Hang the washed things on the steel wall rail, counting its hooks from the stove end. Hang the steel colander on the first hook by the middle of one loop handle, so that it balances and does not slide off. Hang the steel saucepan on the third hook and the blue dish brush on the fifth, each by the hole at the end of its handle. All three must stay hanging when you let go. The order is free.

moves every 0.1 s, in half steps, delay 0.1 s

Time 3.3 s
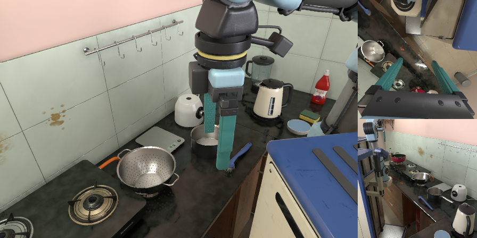C534 R513568327500600500512500401080e594529357

hold
R502504508499502498500
R503514520501508496494
R505530542500518494500
R508546564501526489490
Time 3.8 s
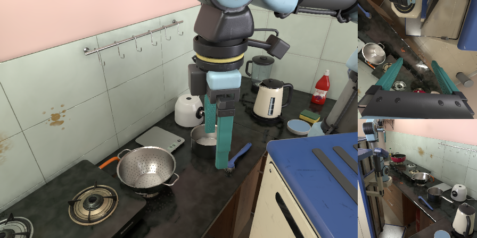C534 R513572332503600500505500400074e595529357

R510558580502532485500
R510562587502534485496
R510562589502534485500
R510564589503536482495
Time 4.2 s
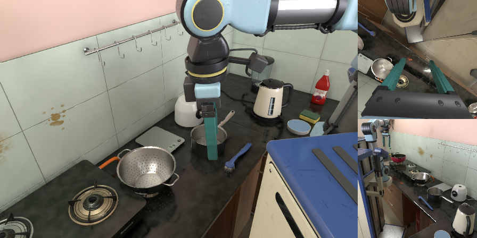C534 R516585350514599499480502402065e596529356

R510564587503536482500
R510562587504536484496
R512562586502534485500
R512562586503534487495
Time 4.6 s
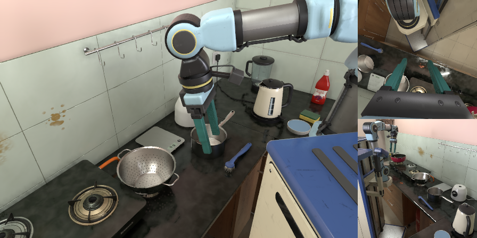C534 R518599369526596495455507411056e590528357

R512562586503534487500
R512562588503534487496
R512560588503534489500
R512558588504534491495
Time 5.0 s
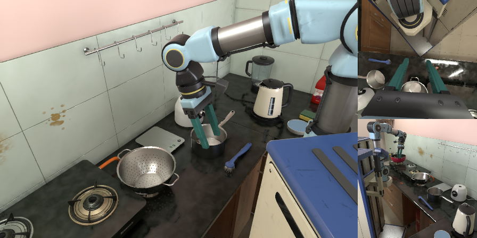C534 R521613387533594488435514426047e579527361

R514558587504534493500
R515558589504534493500
R515556591503532495500
R515556591503532497500
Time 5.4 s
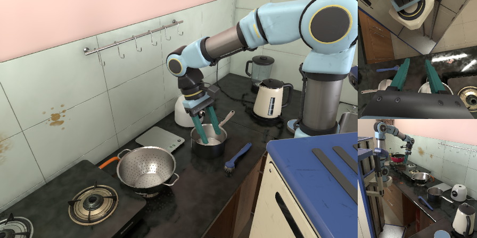C534 R524626407534592481419519445042e566528370

R517556591506532498500
R517556591506532498500
R519554592504532501500
R520554594505532503500
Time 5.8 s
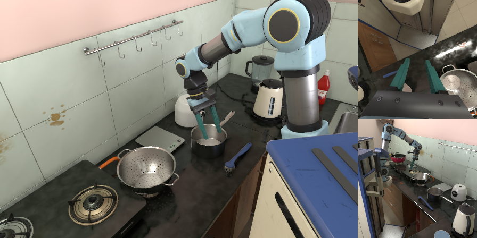C534 R528638427530592475408521467042e555532382

R520552596507532502500
R520552596507532504500
R522550595506530507500
R523550597506530507500
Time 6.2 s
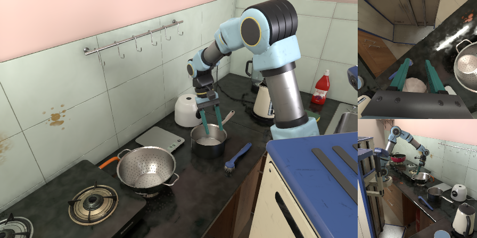C534 R533650448521594472402519491042e547539397

R523550597508530506500
R523550597508530506500
R523548597508530508500
R523550597508532508500
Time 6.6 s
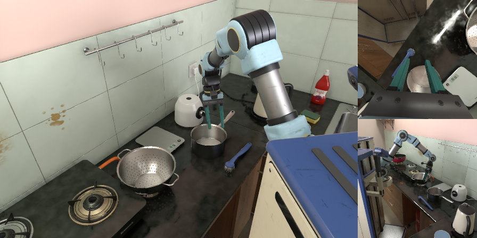C534 R538661469510596473402515514042e544548414

R525550599508532508500
R523550597508530506500
R523548597508530506500
R523548597508532508500
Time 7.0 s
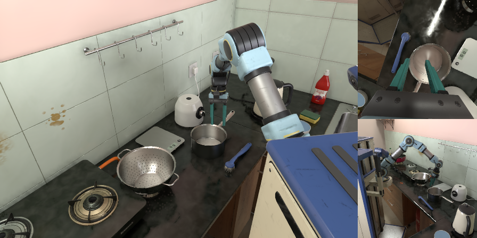C534 R543671488501597476407510535042e545558426

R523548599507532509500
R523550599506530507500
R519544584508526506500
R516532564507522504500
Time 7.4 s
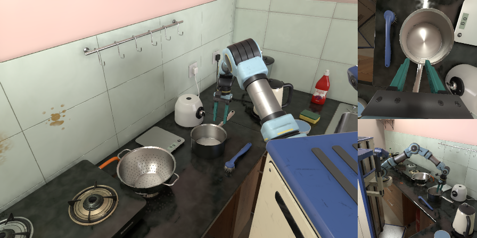C534 R549683512490598482418502558042e551576444

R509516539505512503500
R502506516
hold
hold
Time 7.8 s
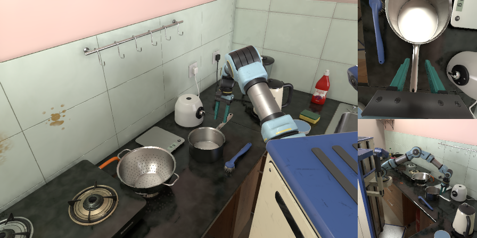C534 R550686517488598485422500562042e553581447

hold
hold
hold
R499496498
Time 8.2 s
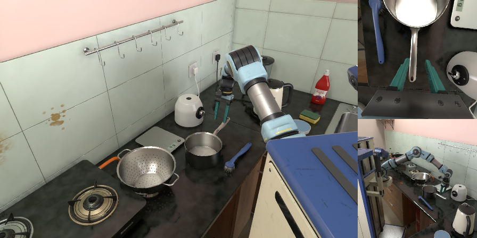C534 R550686517488598485421500562042e553580447

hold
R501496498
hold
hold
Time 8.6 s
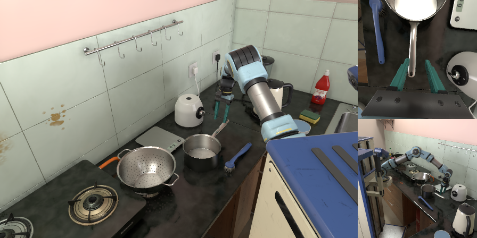C534 R550685517488598485421500562042e553580447

R495498491
R490498478
R480498460
R474500445
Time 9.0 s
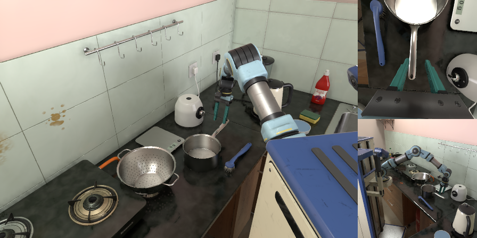C534 R547685512488598485421500562042e551577444

R467500434500498500500
R467500432
R474500445498498501500
R483498461
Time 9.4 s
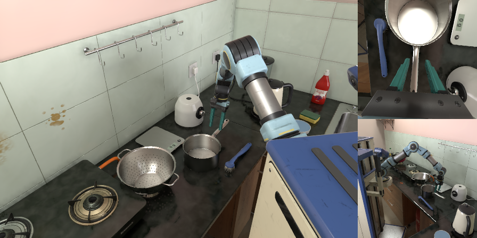C534 R541686499488598485421500561042e547568437

R492498479
hold
hold
hold
hold
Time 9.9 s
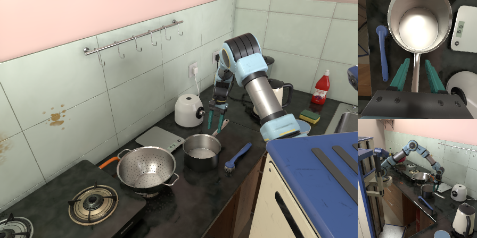C534 R539686497488598484421500561042e546567436

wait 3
R501508498
R499518496502498499500
R496534493
R493546491501498502500
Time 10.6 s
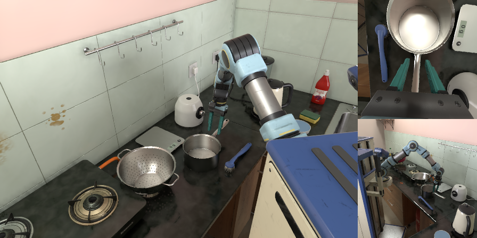C534 R539690496489598485420500560042e546569437

R493554491
R495556491
R493552491
R495546491
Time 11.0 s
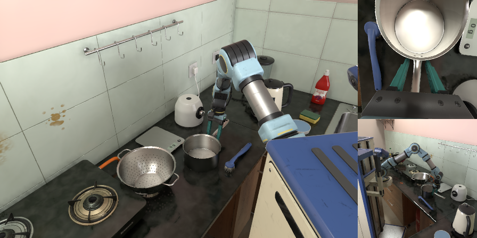C534 R538702494488598485420500560042e545575441

R496532493
R499518496
R499508498
hold
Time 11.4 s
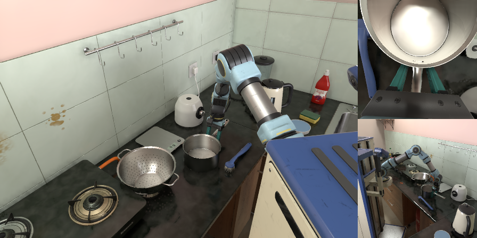C534 R537708493488598485420499560042e544578443

hold
R501498498502500499460
R501498498502500499460
R500496500500500500461
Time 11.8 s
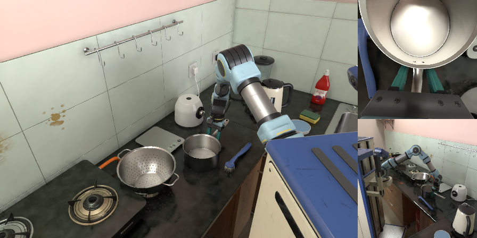C534 R537708493488598485420499560030e544578443

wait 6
R499498498
hold
hold
R499482498
R499462498
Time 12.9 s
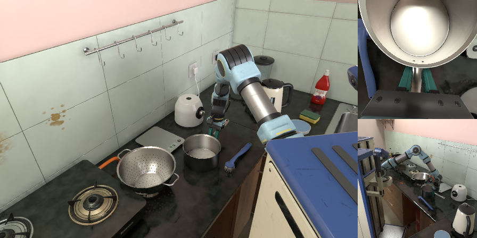C534 R537707493488598485420499560020e544577442

R500432500
R500406500
R496396499501494502500
R491400498501488502500
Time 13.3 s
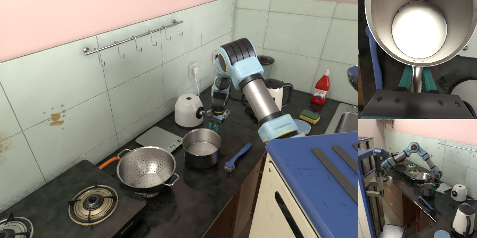C534 R537692493489598486419499559020e545567435

R483412499502482501500
R476422496505476503500
R472430497507470502500
R468436496507466502500
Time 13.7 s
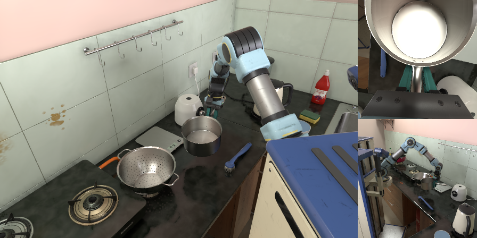C534 R533675493491599489411497545020e545558427

R466438497509464502500
R466438497509464504500
R466438497507466504500
R468438496507466502500
